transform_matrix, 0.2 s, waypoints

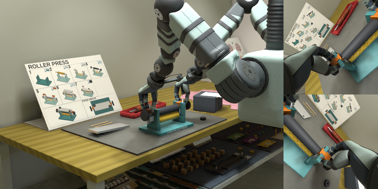R 481 -91 106, 0 0 -100, 100 -9 0, 20, tips 12 23 104, 20 55 106, 6 55 105, -9 36 47. L 502 98 106, -1 0 -100, -99 13 1, 20, tips 12 -23 104, 20 -55 105, 6 -55 105, -8 -36 47. Base. Camera -460 1219 493, 65 -73 -22, -75 -66 -2
right matrix: 0.089 0.996 0.001 0.481 0.996 -0.089 0.003 -0.091 0.003 0.001 -1.000 0.106; gripper: 0.020; thumb: 0.012 0.023 0.104; index: 0.020 0.055 0.106; middle: 0.006 0.055 0.105; ring: -0.009 0.036 0.047
left matrix: -0.135 -0.991 -0.010 0.502 -0.991 0.135 -0.001 0.098 0.002 0.010 -1.000 0.106; gripper: 0.020; thumb: 0.012 -0.023 0.104; index: 0.020 -0.055 0.105; middle: 0.006 -0.055 0.105; ring: -0.008 -0.036 0.047
base: 0.000 0.000 0.000

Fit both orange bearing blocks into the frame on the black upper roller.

right thumb: 0.013 0.022 0.104; index: 0.020 0.056 0.105; middle: 0.005 0.056 0.105; ring: -0.009 0.035 0.048
left matrix: -0.134 -0.991 -0.010 0.502 -0.991 0.134 -0.001 0.098 0.002 0.010 -1.000 0.107; gripper: 0.021; thumb: 0.012 -0.022 0.104; index: 0.020 -0.056 0.105; middle: 0.006 -0.056 0.105
